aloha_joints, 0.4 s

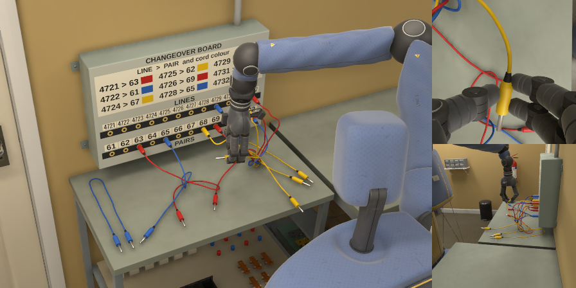R joints 119 34 -117 103 -71 21 -9, 782 -171 159, 2 7 -100, -97 25 0, 8, tips 0 -15 176, 15 16 178, -15 15 178. Torso joints 597. Base. Camera -484 616 1312, 69 -40 -60, -48 -88 3
[2.077, 0.595, -2.040, 1.790, -1.239, 0.374, -0.149, 0.05, 0.000, -0.015, 0.176, 0.015, 0.016, 0.178, -0.015, 0.015, 0.178, 0.597, 0.000, 0.000, 0.000]

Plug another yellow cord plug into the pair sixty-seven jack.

[2.061, 0.505, -2.029, 1.697, -1.243, 0.356, 0.444, 0.00, 0.000, 0.001, 0.168, 0.015, 0.002, 0.173, -0.015, 0.003, 0.173, 0.596, 0.000, 0.000, 0.000]
